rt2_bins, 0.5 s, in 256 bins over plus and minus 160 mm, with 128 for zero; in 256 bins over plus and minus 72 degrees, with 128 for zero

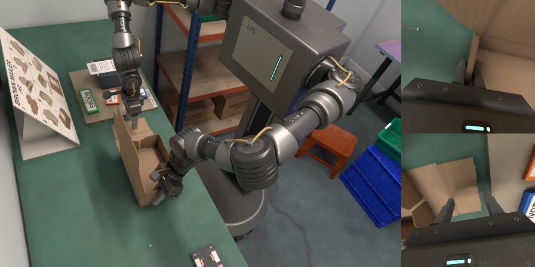R 466 -236 37, 1 6 -100, -19 -98 -6, 66. L 566 103 25, 47 0 -88, -19 -98 -10, 15. Camera 859 498 973, -48 -44 -76, -79 59 16

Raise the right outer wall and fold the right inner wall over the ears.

0 129 138 114 128 128 128 102 128 128 128 128 128 128 227
